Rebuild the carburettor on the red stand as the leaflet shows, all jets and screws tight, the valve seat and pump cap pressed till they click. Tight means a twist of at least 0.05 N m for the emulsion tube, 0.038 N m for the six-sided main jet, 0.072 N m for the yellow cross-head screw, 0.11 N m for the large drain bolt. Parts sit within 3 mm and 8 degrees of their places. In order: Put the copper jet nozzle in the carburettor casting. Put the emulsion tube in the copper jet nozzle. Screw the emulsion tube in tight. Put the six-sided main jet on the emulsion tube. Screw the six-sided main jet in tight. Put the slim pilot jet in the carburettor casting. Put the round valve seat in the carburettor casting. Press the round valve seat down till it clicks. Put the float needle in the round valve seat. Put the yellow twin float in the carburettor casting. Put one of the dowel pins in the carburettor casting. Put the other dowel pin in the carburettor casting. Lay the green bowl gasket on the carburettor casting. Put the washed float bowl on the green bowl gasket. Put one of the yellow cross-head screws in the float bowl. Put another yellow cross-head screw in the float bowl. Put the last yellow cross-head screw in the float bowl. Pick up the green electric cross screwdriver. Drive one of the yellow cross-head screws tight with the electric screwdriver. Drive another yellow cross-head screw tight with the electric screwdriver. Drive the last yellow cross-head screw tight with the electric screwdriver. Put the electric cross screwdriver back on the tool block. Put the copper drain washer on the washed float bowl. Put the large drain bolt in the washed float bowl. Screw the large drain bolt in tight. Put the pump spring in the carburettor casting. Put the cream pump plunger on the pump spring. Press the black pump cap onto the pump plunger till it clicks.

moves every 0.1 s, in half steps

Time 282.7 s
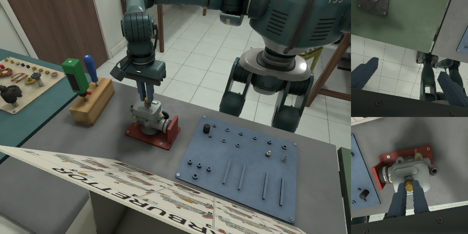C546 R478605370500600501407500537013e472554444 L660565329499600500407499537110e718542365

R500502500
hold
hold
hold
R500500500
R500502500
hold
R500500500
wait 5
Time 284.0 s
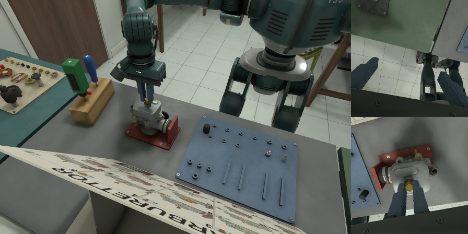C546 R478605370500600501407500537013e472554444 L660565329499600500407499537110e718542365

R500502500500546500500
R500502500500594500500
R500502500500610500500
R500502500500610500500
R500502500500610500500
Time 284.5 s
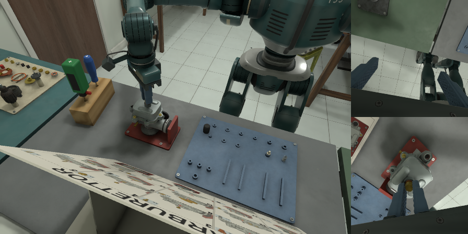C546 R478605370500600501458499591013e472554444 L660565329499600500407499537110e718542365

R500502500500610500500e501494497
R500502500500610500500
R500502500499610498500
R500502500499610498500
R500502500500612500500
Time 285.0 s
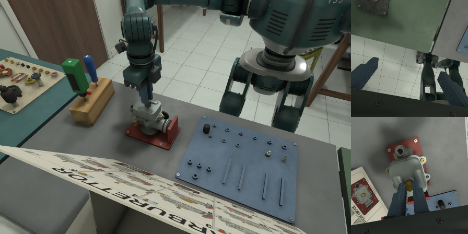C546 R478605370501600501558499582013e472554444 L660565329499600500407499537110e718542365

R499502498500610500500e500496500
R499502498500610500500
R500502500500612500500
R500502500500612500500
R500502500500610500500e501496497
